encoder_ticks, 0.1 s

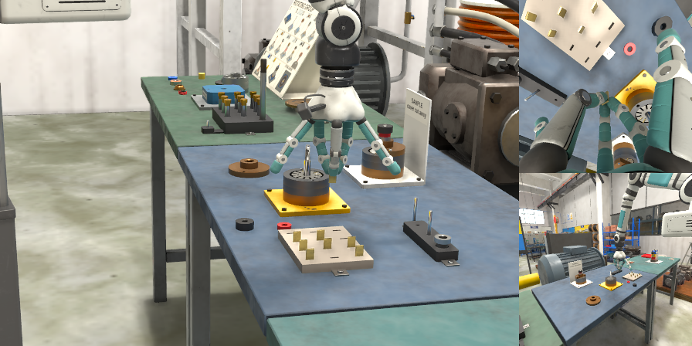R joints 19 55 107 -1 19 -82, 514 -156 111, 0 -1 -100, 43 90 -1, 3, tips 0 -9 146, 102 -33 138, 6 7 147, -7 7 147, -105 -34 136. Torso joints 913. Base. Camera -222 -1446 542, 40 87 -29, 91 -41 2
2263,2668,3261,2036,2259,1110,3,0,-9,146,102,-33,138,6,7,147,-7,7,147,-105,-34,136,913,0,0,2048

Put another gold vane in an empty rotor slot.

2200,2642,3272,2051,2277,1239,0,0,-6,144,102,-33,138,3,4,145,-3,5,145,-107,-34,134,913,0,0,2048
